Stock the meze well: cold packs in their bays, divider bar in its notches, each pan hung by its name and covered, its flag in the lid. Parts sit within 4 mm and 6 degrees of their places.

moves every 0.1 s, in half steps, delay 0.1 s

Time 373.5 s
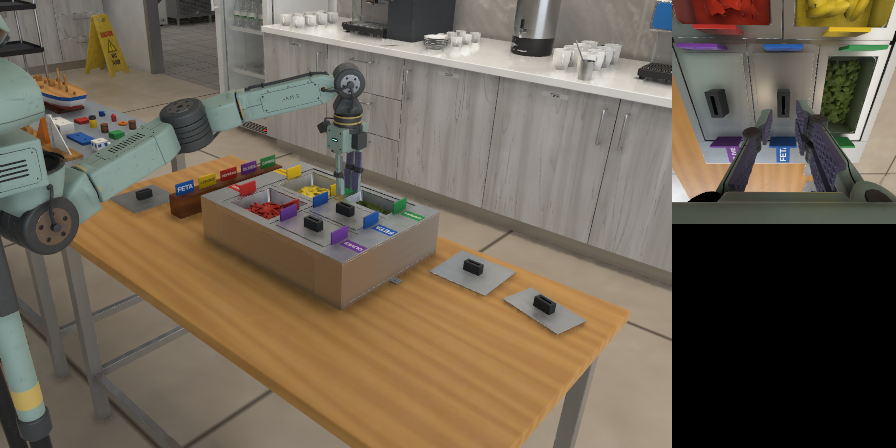C526 R510637581501600500568500574030e424596563

B507484500
B508479500
B509475500
B511472500
B512469500
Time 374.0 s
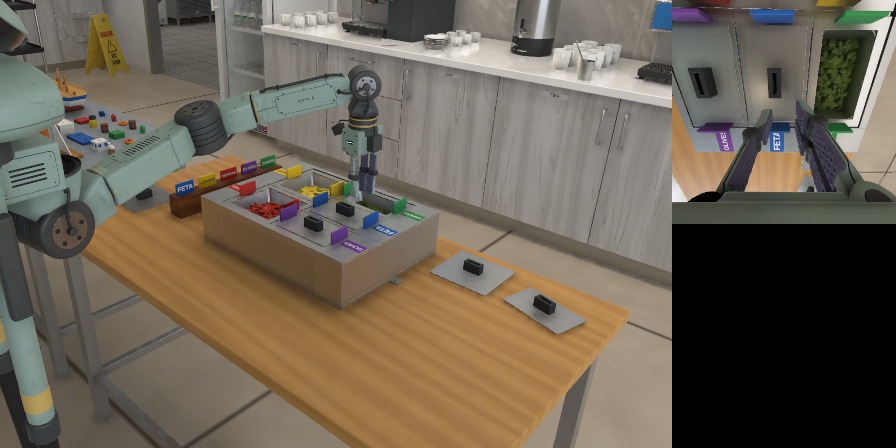C526 R521636576501600500568500574030e436596559

B513466500
B515463500
B515461500
B516459500
B516457500
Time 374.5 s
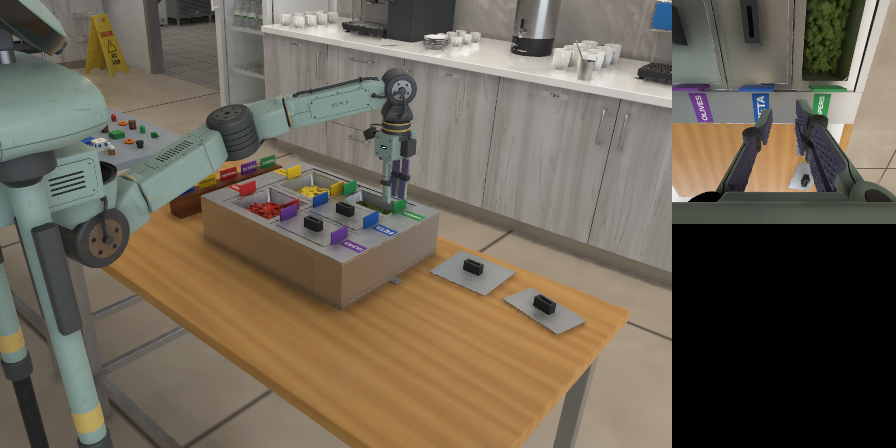C526 R540637569501600500568500574030e456596550

B517456500
B517456500
B517457500
B517456500
B517457500
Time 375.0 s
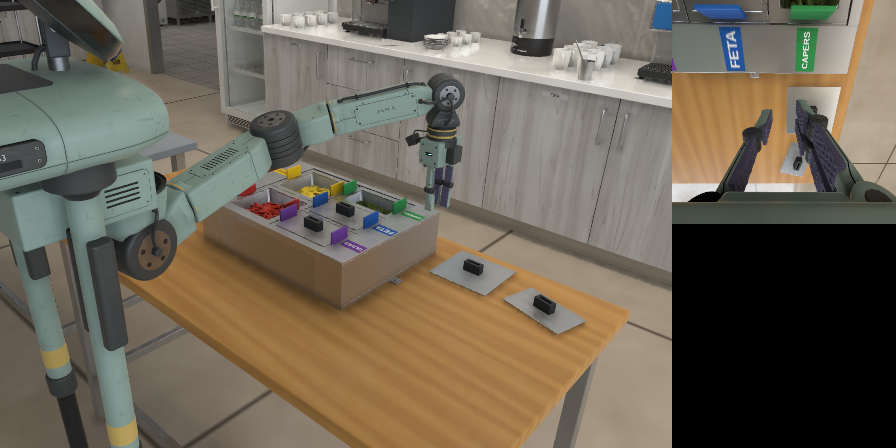C526 R564637559500600500568500574030e480596541

B517458500
B516459500
B515461500
B514464500
B513466500
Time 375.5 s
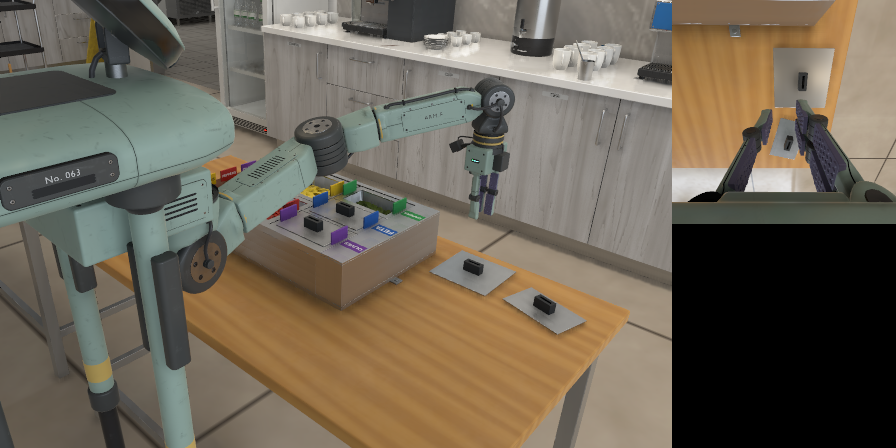C526 R586637550500600500568500574030e501596532

B512469500
B511472500
B510476500
B508480500
B506483500
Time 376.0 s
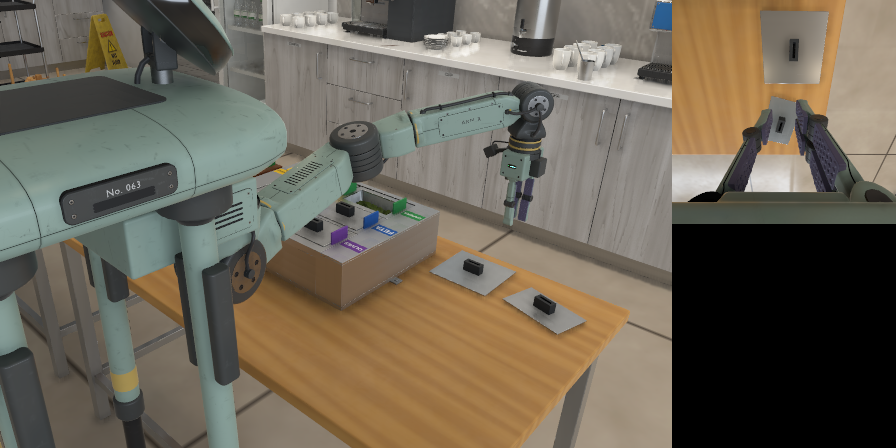C526 R601637544500600500568500574030e516596526

B505487500
B503491500
hold
hold
hold
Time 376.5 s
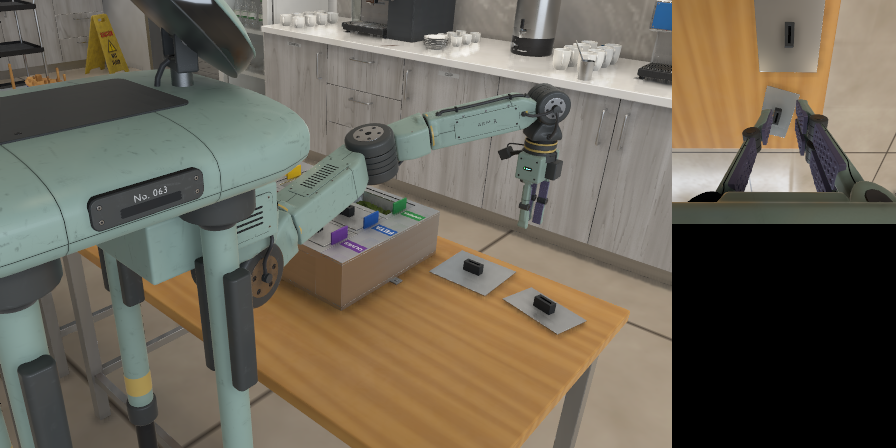C526 R606637542500600500568500574030e519596524

hold
hold
hold
hold
R502510497500502500508
R505520492500504500500
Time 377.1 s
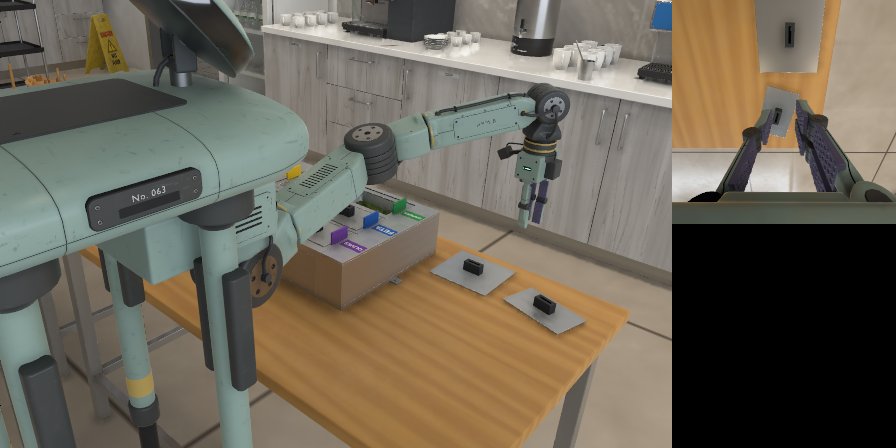C526 R606637542501600500568500573030e519597525

R513536480500508500500
R521552468500514500500
R531564451499522502500
R537570443499526502500
R536572444500526500500e526532486
